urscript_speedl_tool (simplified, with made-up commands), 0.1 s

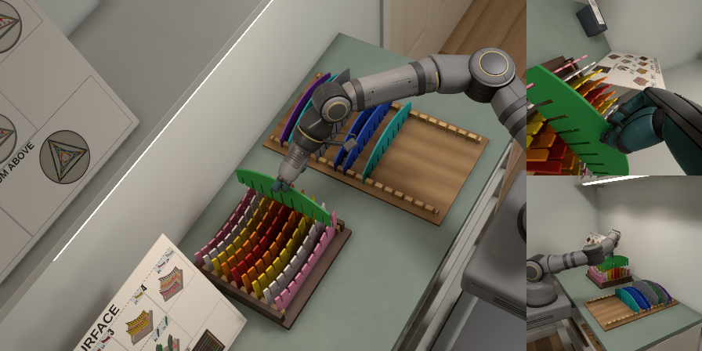R -128 1256 807, -32 94 11, -57 -10 -82, 0, tips 13 32 104, 18 44 105, 4 45 105. Base. Camera 1453, -11 83 55, 99 14 0

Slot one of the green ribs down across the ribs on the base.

speedl(in_tool([0.017, -0.005, 0.054, 0.00, 0.00, 0.00]), a=5)
rq_move(255)
set_thumb([0.000, 0.000, 0.000])
set_index([0.000, 0.000, 0.000])
set_middle([0.000, 0.000, 0.000])
set_base([0.000, 0.000, 0.00])
